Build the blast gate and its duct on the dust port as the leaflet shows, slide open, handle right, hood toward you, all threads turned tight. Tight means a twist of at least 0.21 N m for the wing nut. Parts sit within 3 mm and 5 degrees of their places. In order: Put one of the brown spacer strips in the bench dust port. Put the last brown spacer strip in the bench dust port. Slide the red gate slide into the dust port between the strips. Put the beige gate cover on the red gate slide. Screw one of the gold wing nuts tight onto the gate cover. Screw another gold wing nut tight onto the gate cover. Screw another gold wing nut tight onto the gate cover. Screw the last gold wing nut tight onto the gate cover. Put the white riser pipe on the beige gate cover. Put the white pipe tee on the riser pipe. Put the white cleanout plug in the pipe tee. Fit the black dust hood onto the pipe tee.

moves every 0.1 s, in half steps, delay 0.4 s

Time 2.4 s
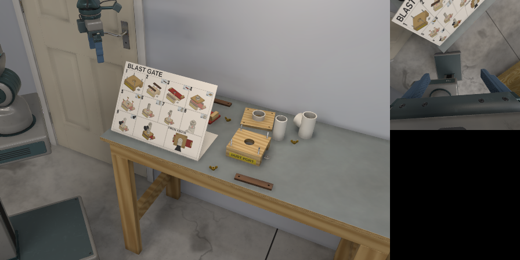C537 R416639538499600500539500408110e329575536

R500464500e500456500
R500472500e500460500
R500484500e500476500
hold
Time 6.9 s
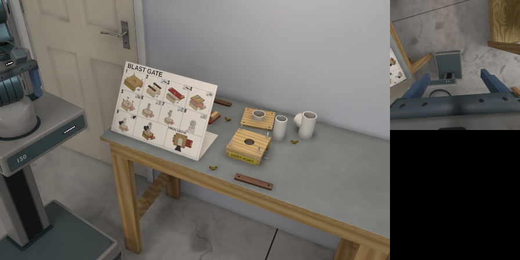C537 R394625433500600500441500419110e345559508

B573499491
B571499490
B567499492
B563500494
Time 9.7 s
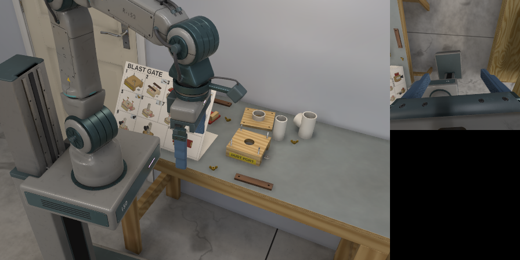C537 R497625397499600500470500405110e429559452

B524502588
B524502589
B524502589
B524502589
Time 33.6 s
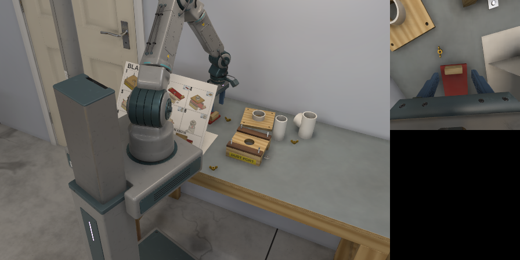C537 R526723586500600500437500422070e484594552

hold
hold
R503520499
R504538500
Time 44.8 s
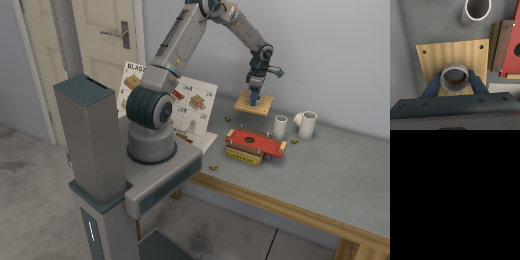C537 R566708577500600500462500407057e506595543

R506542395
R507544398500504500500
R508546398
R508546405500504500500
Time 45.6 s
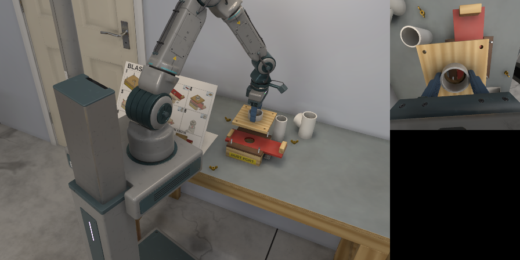C537 R562707540499600501455500411057e507581526

hold
hold
R489500507
R476504512498502499500
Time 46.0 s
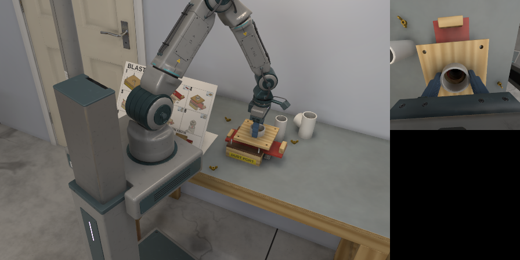C537 R562715529499600501454500411057e513583523

R470506517
R475506514
R486508508
R495510502
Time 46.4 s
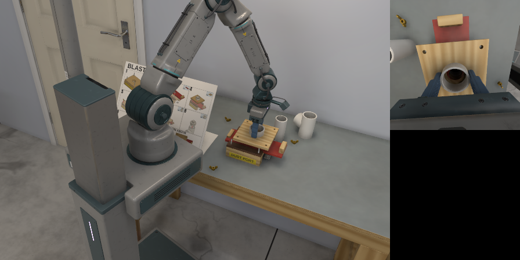C537 R561715530499600500454500411057e513583523

R498514499
R500518500
R500524500
R500526500
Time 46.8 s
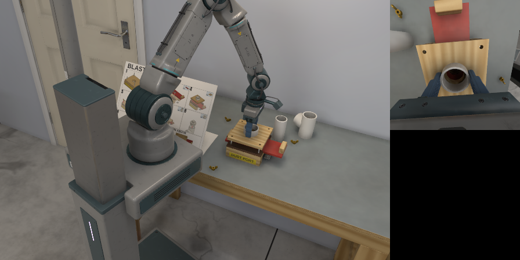C537 R557717532500600500453499412057e511583525

R500516500
R500504500
hold
hold
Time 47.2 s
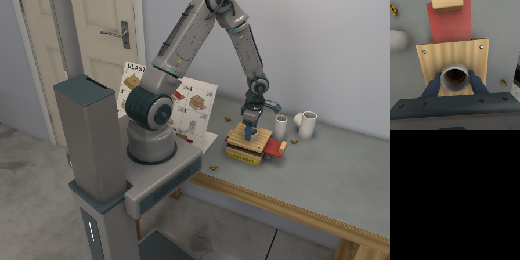C537 R557721532500600500453499412057e513586526

R500500500500500500516
hold
hold
hold
hold
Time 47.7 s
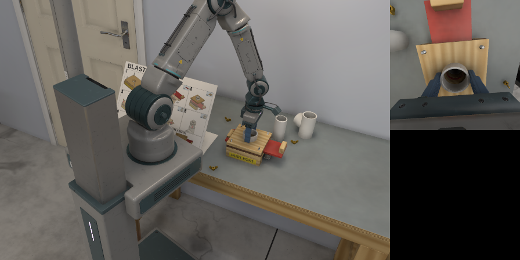C537 R556723532499600500453499412057e515587527

hold
R500478500
R497456507
R485448533
R474456563500502500487
R467476588500506500500
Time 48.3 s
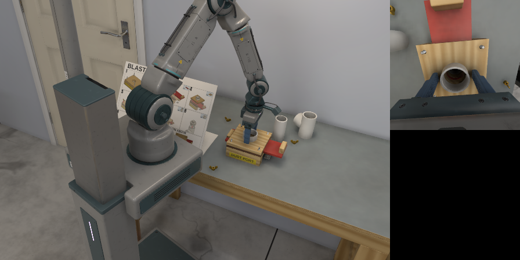C537 R556723532499600499453499412073e515587527

R466498601500508500471
R469520604500510500500
R472532603500512500492
R473540601500514500500
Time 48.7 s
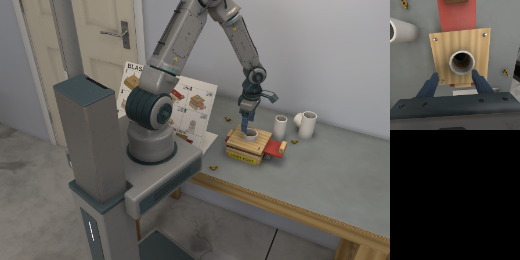C537 R553713541500600500452500412060e506582528

R473542599502514501500
R473544599502514501500
R478542592501512498500
R483542568501508498500
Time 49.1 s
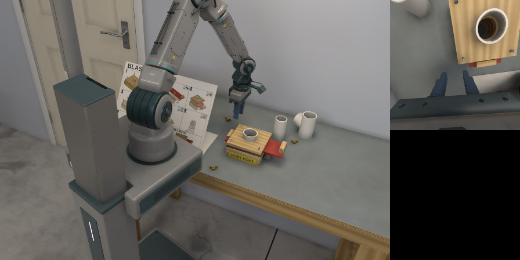C537 R547717562500600499446499416034e499587539

R489538541
R496524516502502501500
hold
hold
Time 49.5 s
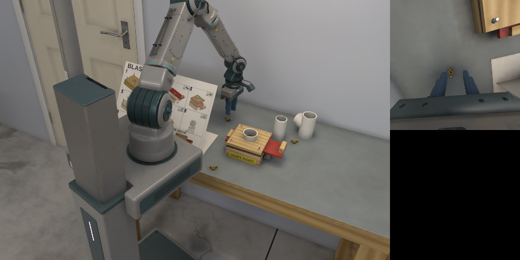C537 R542726582500600499438500421034e494598552

hold
hold
R502522501
R502544501
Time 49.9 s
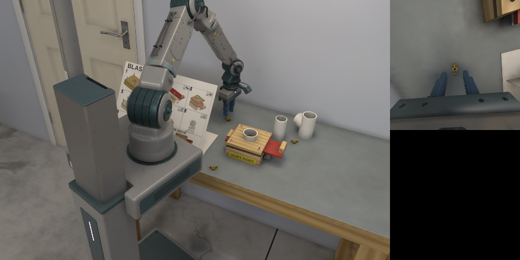C537 R541730585500600500437500422034e494604556

R502552501
R500542500
R500524500
hold
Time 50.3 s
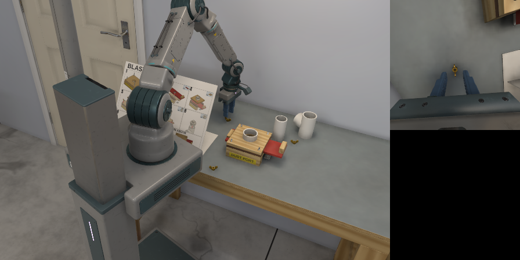C537 R541733585500600500437500422034e495604556

R500500500
R498500499500500500466
hold
R500500500
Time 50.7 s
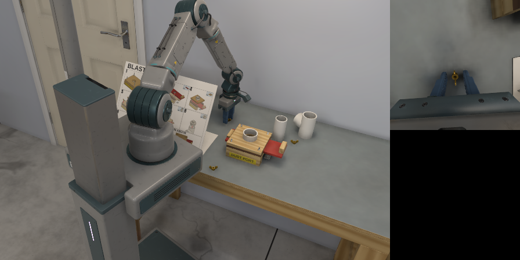C537 R542741585500600500437500422034e498610559

hold
hold
hold
R507476492500496500500
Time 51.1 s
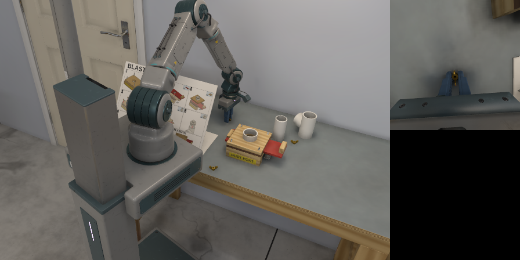C537 R542741585500600500437500422012e498610559

R516454480500490500500
R536442456500476500500
R555444435500464500500
R565444424500458500500
R566442422500458500500
R566442422500458500500
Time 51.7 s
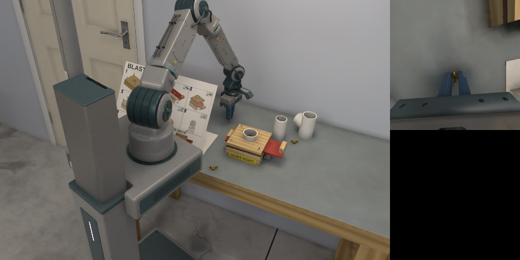C537 R544735583500600500441500419012e498607556

R566446420500458500500e535464441
R569452419500456500500
R570460417498454499500
R572482416498454499500
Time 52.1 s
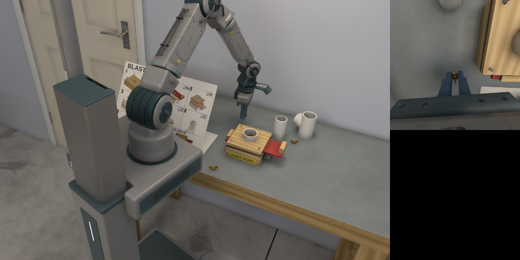C537 R557723567500600500468500405012e506596544

R567506419500456500500
R551528440500468500500
R531534463501480498500
R512522485501490498500
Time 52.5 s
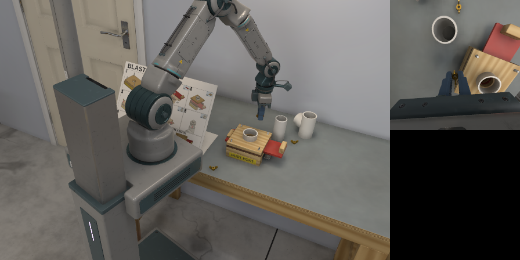C537 R571713550500600500499500400012e514590531

R504508495
hold
R500500500
R497500501
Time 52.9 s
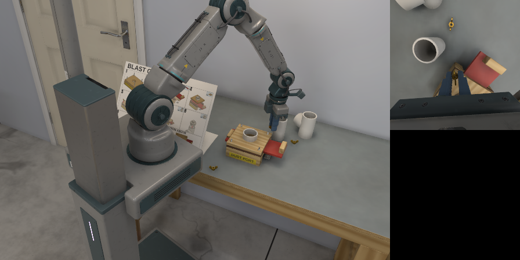C537 R580719539500600500520500402012e525592523

R485502499497500501500
R476504495
R478506496
R485506499
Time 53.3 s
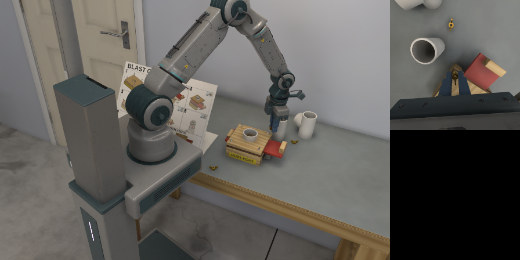C537 R580719539500600501521501402012e525593523

R492508499
R496510500
R498512499
R500514500
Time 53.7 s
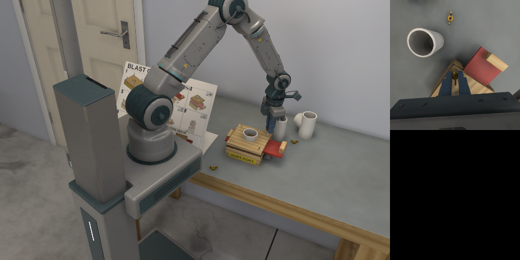C537 R576720538500600500521500402012e524592523

hold
hold
R500504500499546502500
R500504500499586502528
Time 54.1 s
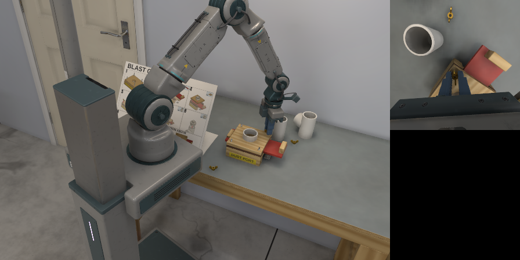C537 R575722538500600499521500402012e525593524

R500504500498568499500
R500502500500528500500
R500500500
R503500497
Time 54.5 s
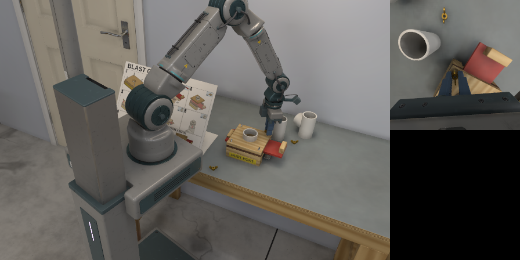C537 R575722538499600499501499400015e524594525

R516500487
R528498472
R522498464
R507498464
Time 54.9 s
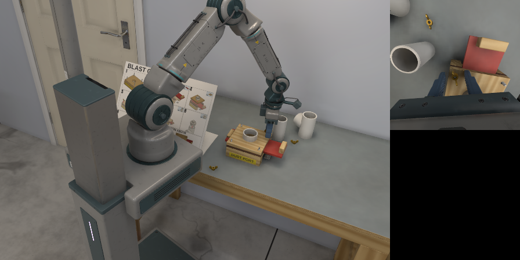C537 R575723538499600500479499402040e523595528

R495498468498500499500
R489498468
R474500477
R460500493
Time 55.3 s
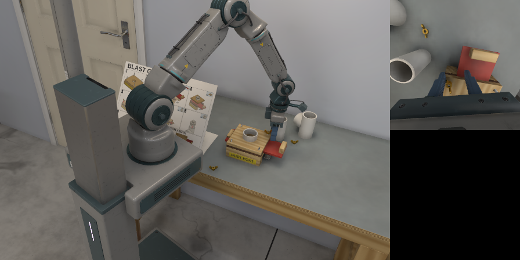C537 R579723532499600500479499402041e526595525

R454500508
R454500515
R470498523
R491498531
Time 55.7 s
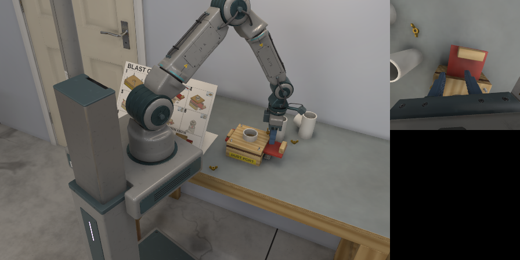C537 R576723527499600499479499402040e526593523

R506500536
R513500535
R526500523
R538502506
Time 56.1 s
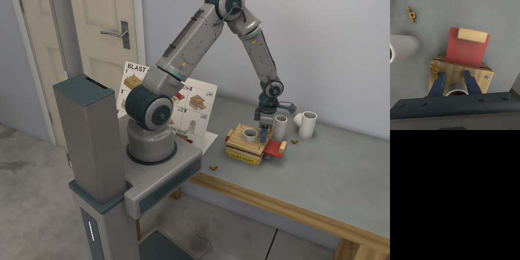C537 R569723531499600499479498402040e522590524

R548502492
R546500485
R530500477
R509500469
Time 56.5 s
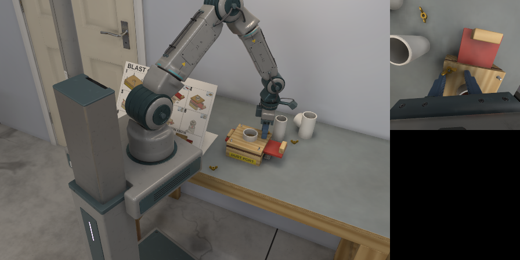C537 R572723536499600498479498402040e521593527

R496498464
R487498465
R474498479
R459500495
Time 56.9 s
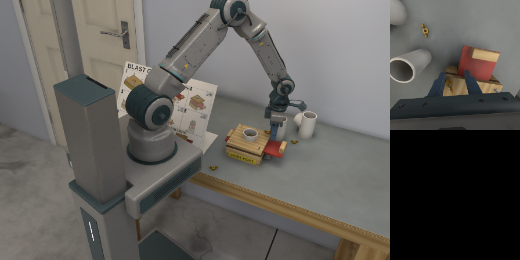C537 R579723533499600499480499402041e525595526

R454500508
R454500515
R470500523
R492500531
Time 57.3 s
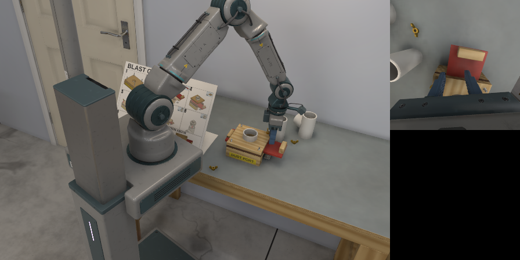C537 R576723527499600499479499402040e526593523

R506500536
R513500535
R524500522
R539500504
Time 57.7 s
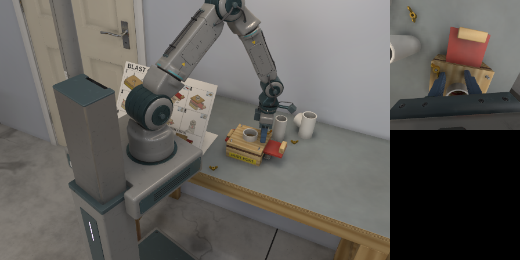C537 R569723531499600499479499402040e522590524

R548500491
R546500485
R530500477
R509500469
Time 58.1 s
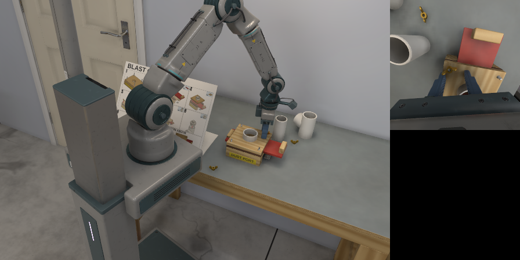C537 R572723536499600498479498402040e521593527

R496500464
R487500465
R474500479
R459498495
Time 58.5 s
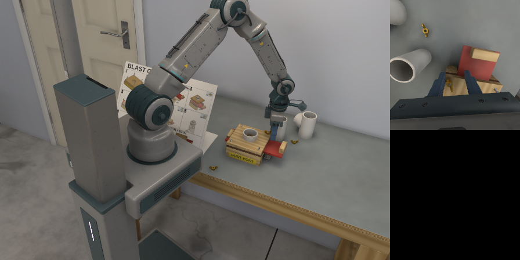C537 R579723533499600499480498402041e525595526

R453498510
R454498515
R470500523
R492500531
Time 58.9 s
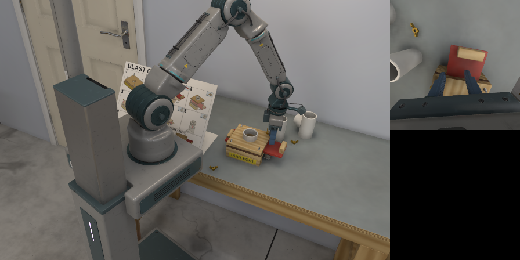C537 R577723527499600499479499402040e526593522

R506500536
R511500532
R524502522
R538502506
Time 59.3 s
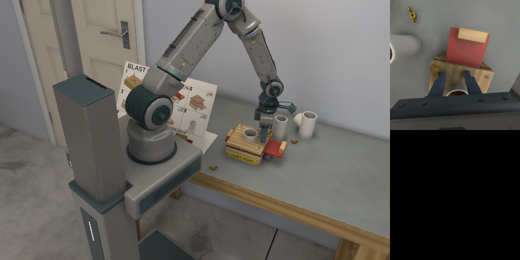C537 R569723531499600499479499402040e522590524

R548500492
R547500484
R529500475
R508500469
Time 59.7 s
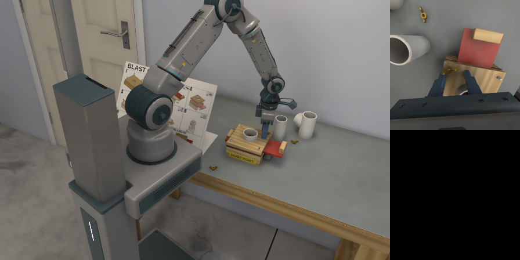C537 R572723536499600499479498402040e521593527

R496498466
R487498467
R474500479
R460500493
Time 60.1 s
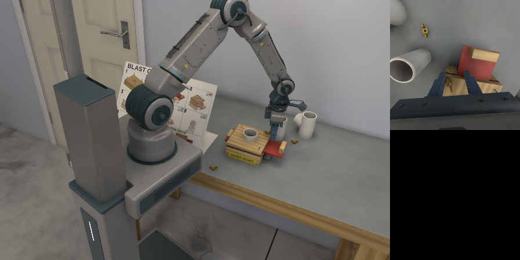C537 R579723533499600499480499402041e526595526

R454500508
R454500515
R470498523
R492498531
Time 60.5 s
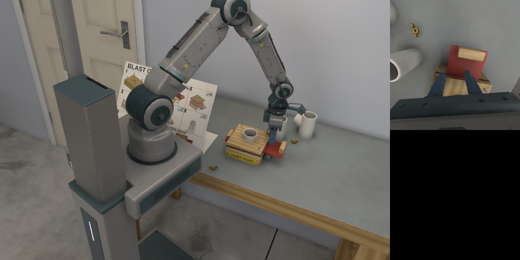C537 R576723527499600499479499402040e526593522

R506500534
R513500533
R524500522
R537502510
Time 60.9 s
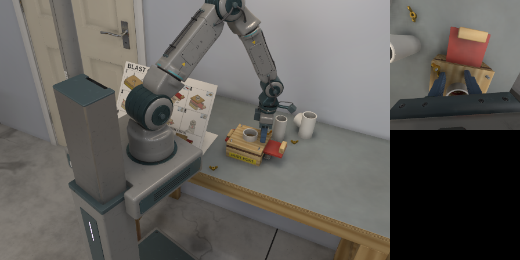C537 R569723531499600499479499402040e522590524

R532502506
R518502513
hold
hold
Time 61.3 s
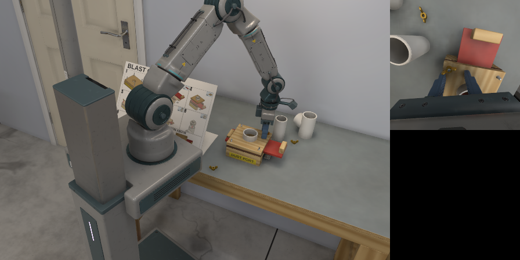C537 R572723536499600498479498402040e521593527

R500500500
hold
R499500502500500500460
hold
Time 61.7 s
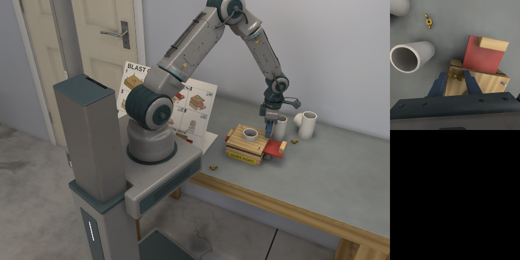C537 R575723538499600499479498402040e523595528

hold
hold
R503498499500506500500
R503500499500536500500
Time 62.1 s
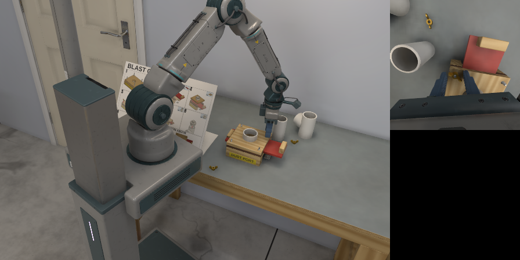C537 R575723538499600498479498402020e523595528

R503500499500568500500
R503500499498588499500
R501500498498592499500
R501500498498594499500e476516540
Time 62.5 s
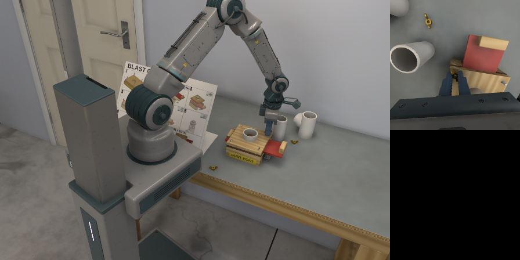C537 R575723538499600499476499403012e523595528

R501500498498588499500
R501500498498558499500
hold
hold
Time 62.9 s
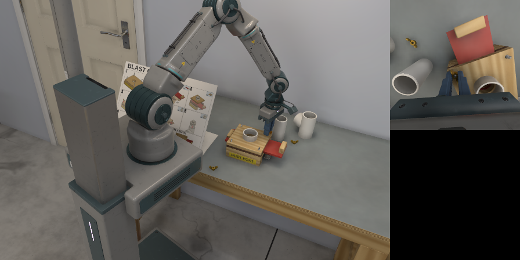C537 R575723538499600500425499434012e520596533

hold
R501500498497504501522
hold
hold
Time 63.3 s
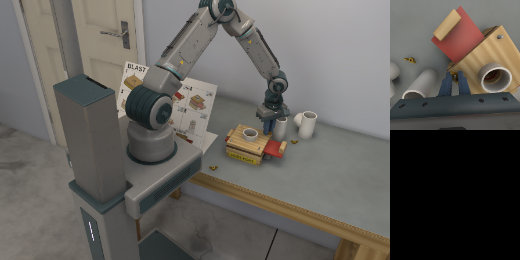C537 R575723538499600500408499460012e518598538

hold
hold
hold
R497478503500498500500
R489458511500492500500
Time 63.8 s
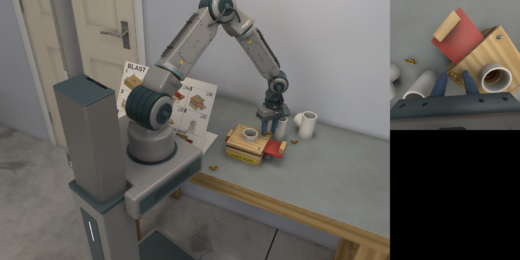C537 R576723538499600499408499462034e517599538

R469464535501472498500
R448484564500452500500
R435498582500438500500
R431500587500434500500
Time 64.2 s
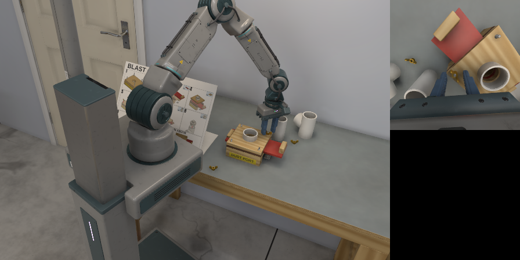C537 R575720538499600499408498461034e517598538

R431502587502432501500
R430504589502432501500
R430506589500432500500
R428508588500432500500
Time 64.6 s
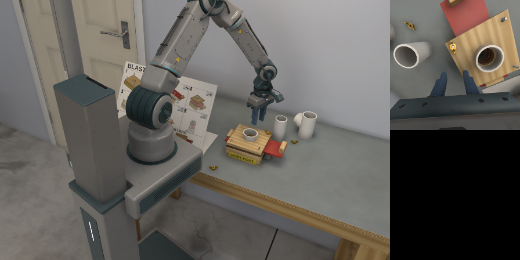C537 R564717552499600499427499431034e509593539

R429510586502434501500
R431512585502434501500
R431510587502434501500
R431510587500434500500
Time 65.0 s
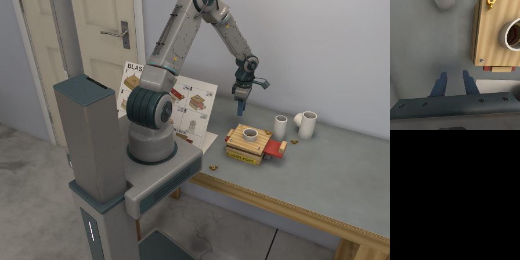C537 R550718570500600499468499405034e501592543

R431510587500434500500
R431512587500432500500
R429512586502432501500
R429512586502434501500
